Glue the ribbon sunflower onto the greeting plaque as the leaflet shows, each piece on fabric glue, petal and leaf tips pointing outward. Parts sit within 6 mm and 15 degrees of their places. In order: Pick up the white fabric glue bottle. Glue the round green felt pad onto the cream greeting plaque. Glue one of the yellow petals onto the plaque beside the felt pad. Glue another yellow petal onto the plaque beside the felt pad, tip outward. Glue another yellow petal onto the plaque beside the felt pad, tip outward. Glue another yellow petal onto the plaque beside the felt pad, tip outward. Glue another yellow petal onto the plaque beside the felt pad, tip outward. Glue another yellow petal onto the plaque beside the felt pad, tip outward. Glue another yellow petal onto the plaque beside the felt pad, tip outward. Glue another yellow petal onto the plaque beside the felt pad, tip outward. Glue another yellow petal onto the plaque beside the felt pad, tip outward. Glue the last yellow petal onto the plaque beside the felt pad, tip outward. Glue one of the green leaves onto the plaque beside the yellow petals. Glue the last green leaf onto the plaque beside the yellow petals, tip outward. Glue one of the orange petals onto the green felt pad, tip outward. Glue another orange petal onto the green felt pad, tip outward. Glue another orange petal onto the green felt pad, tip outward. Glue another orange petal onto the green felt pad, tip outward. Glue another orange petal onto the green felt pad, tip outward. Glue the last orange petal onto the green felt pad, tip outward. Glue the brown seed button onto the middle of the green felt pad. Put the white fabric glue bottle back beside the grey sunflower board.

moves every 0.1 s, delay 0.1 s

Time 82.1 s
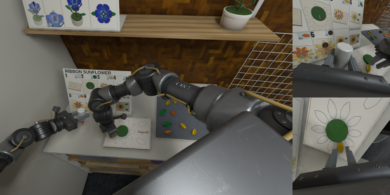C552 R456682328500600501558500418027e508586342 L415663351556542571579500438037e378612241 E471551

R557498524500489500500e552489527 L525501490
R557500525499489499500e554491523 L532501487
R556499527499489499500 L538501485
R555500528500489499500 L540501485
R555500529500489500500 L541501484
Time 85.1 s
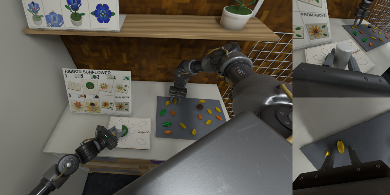C552 R553692391500600500598500478041e578578355 L467675332556542571579500438037e397632229 E471551

hold
hold
R499500501500500499472
hold
hold
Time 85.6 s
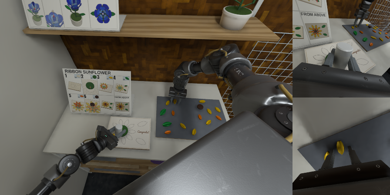C552 R553693391500600500598500478041e578578355 L467675332556542571579500438037e397633229 E471551

hold
hold
hold
hold
hold
R500487500e505487501 L499492499
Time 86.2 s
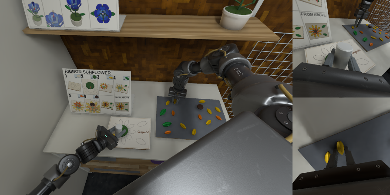C552 R553692391501600500598499478022e578578356 L467675332556542571579500438037e397633229 E471551

R498474498e511478502 L496481499
R489464489500501501500e516473502 L483471498
R478466476e512478502 L469473495
R467477466500502500500e502486502 L455481495
R460490461e491497503 L448491494
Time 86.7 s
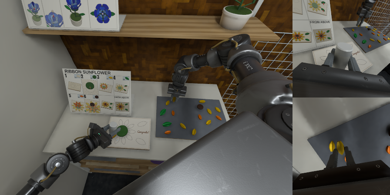C552 R547680385500600501597500477022e582570356 L459666331556542571579500438037e390629227 E471551

R455500459500502500500e483504504 L444497495
R454501460499502500500e476507505 L443498495
R454501461499502500500e472508505 L445497494
R453500462499502500500e466508505 L447497494
R452501462500502500500e462510504 L455498495
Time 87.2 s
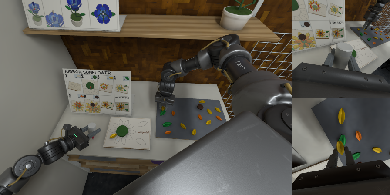C552 R526679366500600500596500474022e575571358 L432664328556542571579500438037e377620221 E471551

R451500464500502500500e458509503 L466498496
R450500465500502500500e455510501 L480499498
R450500466500502500500e452509499
R450501465499502500500e450510496
R450501466500502500500
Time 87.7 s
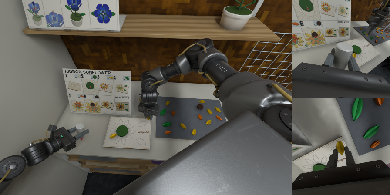C552 R503679349501600500595500470022e554575359 L421663327556542571578500438037e372615218 E471551

R449502467500502500500
R449504467500502500500
R450507466500502500500
R450509466500502500500
R451511466500502501500e448513475
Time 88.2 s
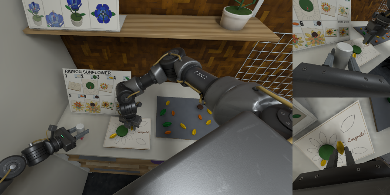C552 R478681333501600500594499467022e529581354 L421664327556542571579500438037e372615218 E471551

R453511467500502501500
R460510471501502501500
R469509477
R482505488500501500500
R493502495
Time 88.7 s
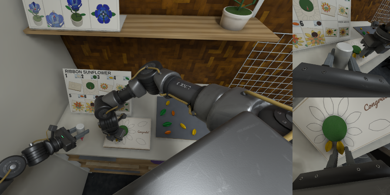C552 R459687320500600501593500464022e508587342 L421664327556542571579500438037e372615218 E471551

hold
hold
hold
R499507500
R499514500
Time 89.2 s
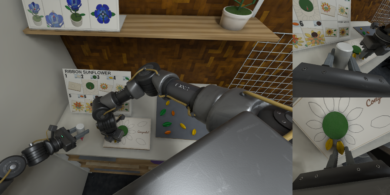C552 R458687319500600500593500464022e506588340 L421664327556542571579500438037e372615218 E471551

R500515500
R500511501
hold
R500502500501500500510
R500502500501500500505
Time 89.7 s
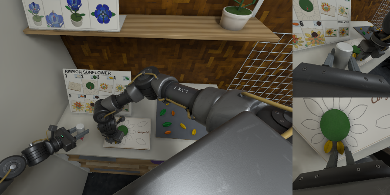C552 R458692319501600500593499464022e506591338 L421664327556542571579500438037e371615218 E471551

hold
hold
R501498500
R501487500
R504475501500499500500
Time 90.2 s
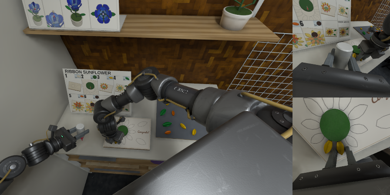C552 R458692319501600501593500464027e506591338 L421664327556542571579500438037e372615218 E471551

R516468504499494500500
R532471508499488500514 L501500500
R547481512500485500500e538480529 L507500501
R555492515500484500500 L516500502
R558498516500485500500 L528500502
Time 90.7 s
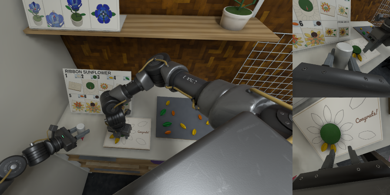C552 R471680323500600501598500478041e515583347 L422664327556542571579500438037e372615218 E471551

R558500516499485499500 L536501502
R558500517499485499500 L542501502
R557500517500484500500 L543501503
R557499517500485500500e555490511 L543501503
R557500516500485500500e556489508 L543501503
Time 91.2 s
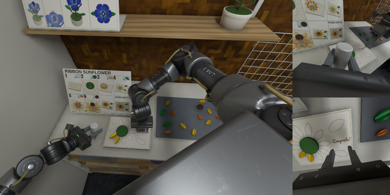C552 R499679331500600501600500504041e540579357 L440664328556542571579500438037e378621221 E471551

R557500515500485500500e556489504 L543502502
R558500514500484500500 L543503502
R557501513500485500500 L543505503e522513512
R558503513500485499500 L542507503
R558505511500485500500 L541510503
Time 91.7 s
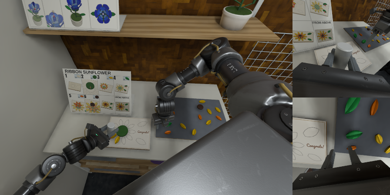C552 R526680338500600501596500529041e568574359 L461666330556542571578500438037e388628226 E471551

R558506509500485500500e563499481 L538513502
R558508506500485500500e562500477 L530512501
R557509505500485500500 L521509501
R549508503500487500500 L511505500
R538507502500490500500
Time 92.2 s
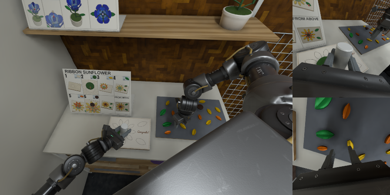C552 R554684341500600500585500552041e597573350 L475671331556542571579500438037e399634230 E471551

R520503501500494500500
R508501500 L499500500
hold
hold
hold
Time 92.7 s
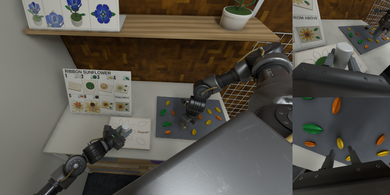C552 R561685342500600500581500558041e606571345 L476672331556542571579500438037e401634230 E471551

R499513500500496500500e498511499 L500505501
R499523501500494500500e494518499 L500510501
R499523500500495499500 L500512501
R499514501 L500509500
L500505500
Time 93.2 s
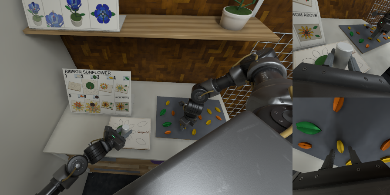C552 R561692342501600500578499563041e604576345 L476675331556542571579500438037e402635230 E471551

L500502499
hold
R500500500500500501472
hold
hold
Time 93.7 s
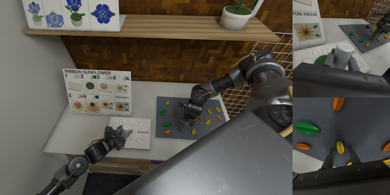C552 R561693342500600500578500563041e603577345 L476675331556542571579500438037e402635230 E471551

hold
hold
hold
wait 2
R499487500 L500491499
R497474500 L497480499
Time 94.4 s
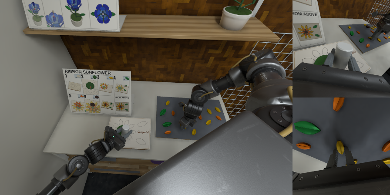C552 R561693342500600500578500563022e604577345 L476675331556542571579500438037e402635230 E471551

R484465499500503500500 L483472498
R468467496500506499500 L468473496
R452478495500507499500 L453482495
R443491494500507499500 L447491495
R440499492500507500500e440511523 L444497495
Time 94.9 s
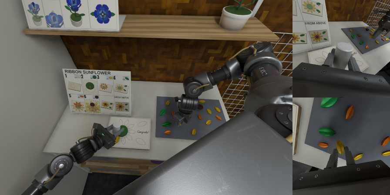C552 R548679341500600501582499557022e599573349 L463665330556543571579500438037e392630228 E471551

R441501489500507500500e437510520 L445498494
R442500486500507500500 L445497494
R442500484500508500500 L447497494
R442500482500508500500 L454498495e478481491
R441501482500508500500 L465499496
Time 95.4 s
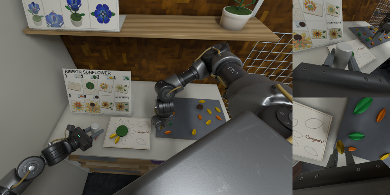C552 R520680335500600501589499546022e570578357 L437664327556542571579500438037e379622220 E471551

R442502481500507500500 L480498498
R444504481500507500500
R445506480500507500500
R444509480500507501500e442511485
R444511481500507501500
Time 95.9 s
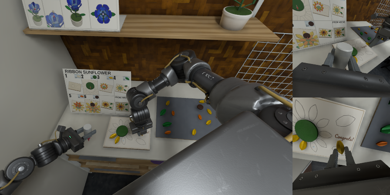C552 R492682326501600500594499535022e540584355 L430664326556542571579500438037e374618218 E471551

R445512482500507500500
R453511485500506500500
R464509488500505500500
R480505494501503501500
R493501498 L501500500
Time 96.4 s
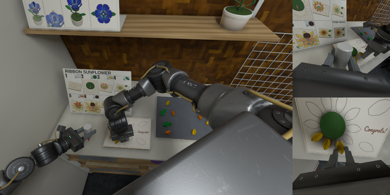C552 R470687318501600500597499525022e517589346 L430663326556542571579500438037e374618218 E471551

hold
hold
hold
R499507501
R499514501
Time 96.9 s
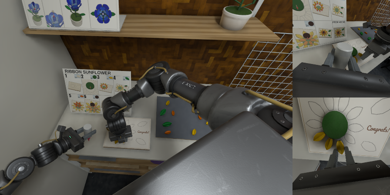C552 R469687318500600501597500525022e516590345 L430664326556542571579500438037e374618218 E471551

R500516500
R500511500
R500505500
R500502500500501500510
R500502500500501500505
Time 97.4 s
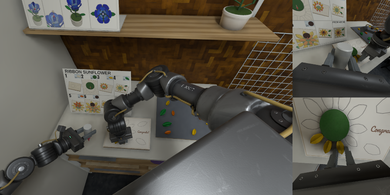C552 R468692319500600501597499525022e515593343 L430663326556542571579500438037e374618218 E471551

hold
hold
R500498500
R500487500
R503475501500501500500
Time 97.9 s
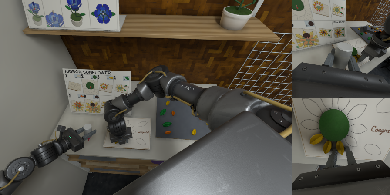C552 R469692318500600501597499524027e515593343 L430664326556542571579500438037e374618218 E471551

R515468509500505500500
R529470518500510500514 L501500500
R542481525499512500500 L508500501
R549492528499513500500e551489521 L516500503
R553499528500513500500 L527500505
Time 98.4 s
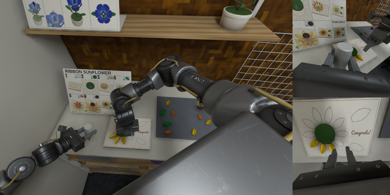C552 R480680325500600500599500512036e526586351 L432664326556542571579500438037e375618219 E471551

R554500527500513500500 L534501506
R555500524500513499500 L540501506
R556499522500513500500 L542501507
R557499520500513500500 L543501508
R558500519500514500500 L543502507
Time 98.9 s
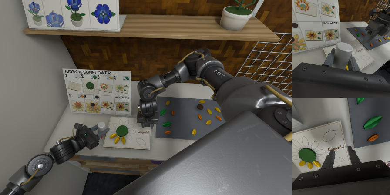C552 R506679337500600501600500490041e554583357 L449664330556542571579500438037e382624223 E471551

R558500516500513500500e559491495 L543502507
R558500514500513500500e558489492 L541503507
R558500513500513500500e557488488 L540505507
R558500512500513500500 L540507506
R559500510500513500500 L540510506
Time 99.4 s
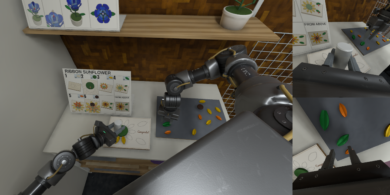C552 R534679345500600501595500468041e583578354 L469666333556542571578500438037e394631230 E471551

R559499508500513500500 L537512506
R559499507500513500500 L530512505e522507511
R559500506500513500500 L521510503e515504508
R560501506500513500500 L510506502e508502504
R559502506500513500500
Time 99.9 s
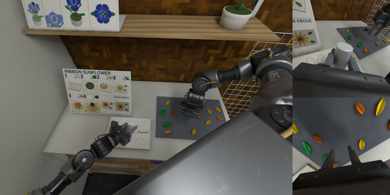C552 R563679349500600500586500448041e609573343 L484671336556542571578500438037e406635235 E471551

R559504505500513500500
R559506504500513500500
R559508503500513500500
R557509503500513500500
R549508503500511499500
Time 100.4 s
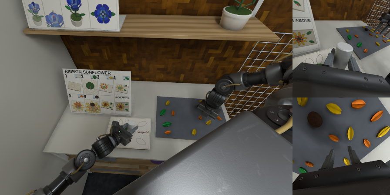C552 R592682351500600500572500431041e625567330 L484672336556542571579500438037e407635236 E471551

R538506502501508499500
R522503502501505500500
hold
hold
hold
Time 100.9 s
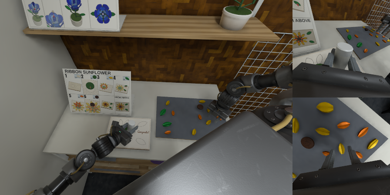C552 R605684352500600501565500424041e630565325 L484671336556542571579500438037e407635236 E471551

R500500499
R500502499 L500500499
R499513499500502500500 L500505500
R497523500500504500500 L500510500
R498523500 L500511500
R499515501 L500509500
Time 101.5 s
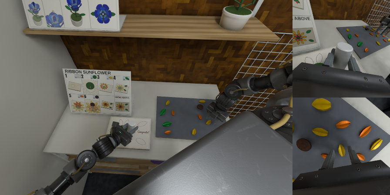C552 R604690352500600500562500422041e628567326 L484674336556542571579500438037e408635236 E471551

R500506500
L500502499
hold
R500500500500500500472
L500501500
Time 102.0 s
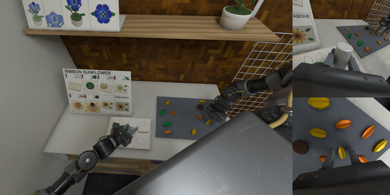C552 R604693352500600501562500422041e626570328 L484675336556542571578501438037e409636236 E471551

hold
hold
hold
hold
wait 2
R499486500 L499490499
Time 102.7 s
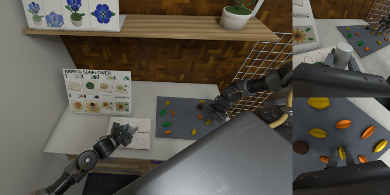C552 R604693352500600500562500422022e626570328 L484675336556542571579500438037e409636236 E471551

R497473500500502500500 L497479498
R485464499500508500500 L485471492
R469466497500513500500 L472474484
R453478497500516500500e490497513 L459483477
R444490497499517499500e479508523 L453491475
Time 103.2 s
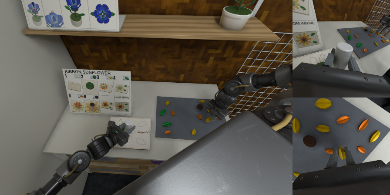C552 R598682352500600501555501416022e629565325 L479667333556543571579500438037e401634233 E471551

R439499497499517500500e471514529 L451497474
R439501494499518500500 L451498475
R440501493500518500500 L452498474
R440500492500518500500 L454498473
R441500491500517500500 L461498478e474481475
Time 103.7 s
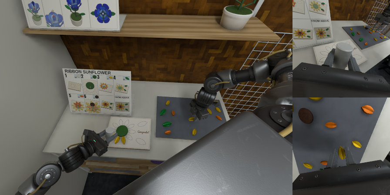C552 R571679349501600500528500404022e617570337 L456664320556542571579500438037e384627217 E471551

R440500491500517500500 L469498484
R440500490500517500500 L483499492
R441501489500518500500 L493500497
R442501487500518500500e445515520
R443500485500517500500e443513517
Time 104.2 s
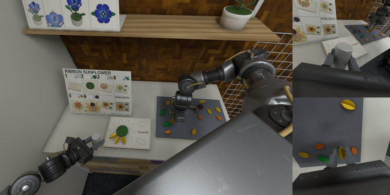C552 R542679345501600500500500400022e595579349 L444663314556542571578500438037e376621209 E471551

R442500485500517500500e442512514
R442501484500518500500
R442502483500518500500
R443504482500517500500
R444507480500517500500e438510498
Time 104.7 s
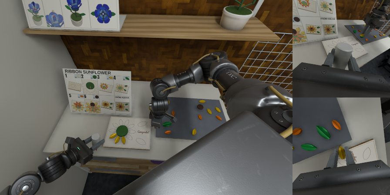C552 R514680338501600500471500404022e566586355 L444664314556542571579500438037e376621209 E471551

R445509479500517500500e437505496
R445510479501518501500e440507491
R447512479500517501500e446513485
R454511482500515501500
R466509486500511500500 L501499500
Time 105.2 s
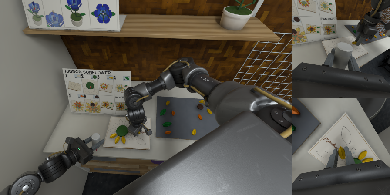C552 R487684328501600500444501417022e537591352 L444664314556542571579500438037e376621209 E471551

R481505492501506500500
R492502496
R499500499
hold
hold
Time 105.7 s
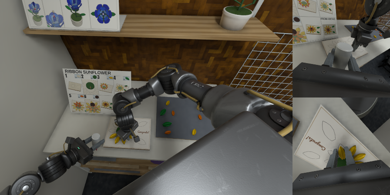C552 R478687324501600501436501423022e527594348 L444664314556542571579500438037e376621209 E471551

hold
R500507501500501500500
R500513502
R500515501
R500511501
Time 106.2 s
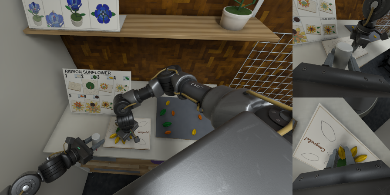C552 R478690324501600501435501424022e528595347 L444663314556542571579500438037e376621209 E471551

R500506500
R500502500500500500510
R500502499500500500505
hold
hold
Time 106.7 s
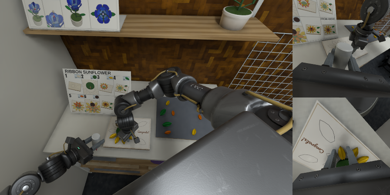C552 R478692324501600501435501424032e528597346 L444664314556542571579500438037e376621209 E471551

hold
hold
R501498500
R501487501
R503474502500499500500
R515468509500496500500e515475517
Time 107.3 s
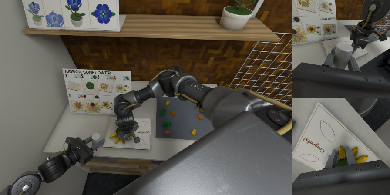C552 R478689324501600501436501424027e528596346 L444663314556542571579500438037e376621209 E471551

R531470516500493500514e526466523 L501500500
R545481524500491500500e540469523 L506500504
R552491527499490500500e550480517 L513500509
R554499529499491500500e556487512 L522500515
R554500529500491500500 L528501520
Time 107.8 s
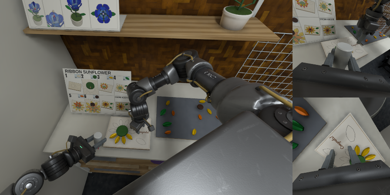C552 R496679334500600501446501416041e542584356 L447663316556542571578500438037e378622211 E471551

R554500529500490500500 L532502523
R554499528500490500500 L533501523
R554500529500490500500 L535501523
R554500528500491499500e551486495 L535501524
R554500528500491499500e549484493 L535502524
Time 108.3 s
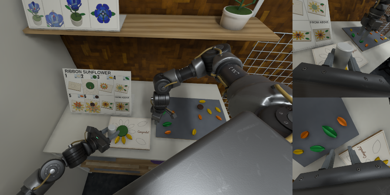C552 R521679348500600500460500408041e570579357 L462664327556542571578500438037e388628223 E471551

R553499528500491500500 L533503524
R553499529500491500500 L533505523
R554499529500490500500 L534507523
R554500529500490500500 L533510522
R554500528500490500500e533489486 L530512521
